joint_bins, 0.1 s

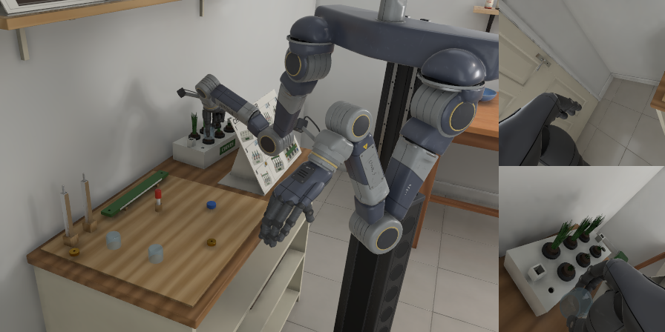R joints 91 27 -20 83 -23 -89 58, 100 -686 163, 1 0 -100, -69 -73 0, 36, tips 16 21 124, 24 72 125, 7 72 125, -10 41 58, -22 41 52. L joints -13 26 1 126 -8 -115 6, 428 145 325, 0 0 -100, -100 0 0, 96, tips 15 12 123, 21 -106 124, 4 -106 125, -13 -107 122, -28 -104 102. Torso joints 776. Base. Camera 959 703 835, -54 -71 -45, -81 58 5

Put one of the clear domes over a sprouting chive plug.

128 134 141 119 129 137 114 56 128 128 128 128 128 128 128 128 128 128 128 128 128 128 128 128 128 128 128 128 128 128 255 128 128 128 128 128 128 128 128 128 128 128 128 128 128 128 128 128 128 128
